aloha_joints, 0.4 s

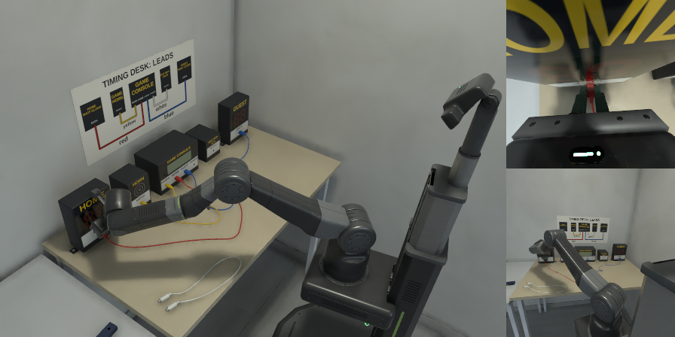R joints -27 69 38 -24 51 50, 841 258 50, 49 -10 -86, -20 -98 0, 14. Torso joints 370. Base. Camera 9 1055 1131, 28 -75 -60, -92 -39 4
[-0.477, 1.206, 0.655, -0.416, 0.895, 0.879, 0.13, 0.370, 0.000, 0.000, 0.000]

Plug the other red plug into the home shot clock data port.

[-0.478, 1.202, 0.664, -0.420, 0.890, 0.883, 0.24, 0.370, 0.000, 0.000, 0.000]
